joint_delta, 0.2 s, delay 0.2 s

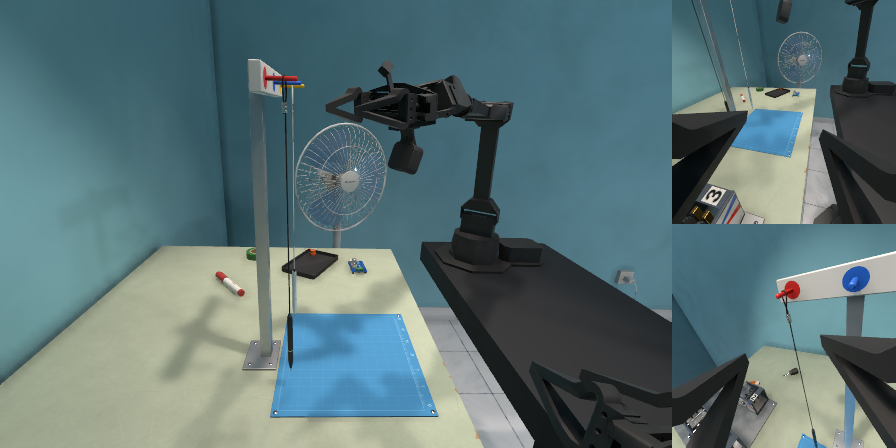R joints 52 9 77 121 -22 57, 479 -42 1246, 83 54 -12, 55 -83 4, 66. L joints 17 -17 153 109 61 24, 286 223 1021, 27 -95 -14, -92 -22 -31, 66. Camera 511 471 1250, -4 -95 -32, -100 3 3

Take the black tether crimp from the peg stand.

R527519456500446514500
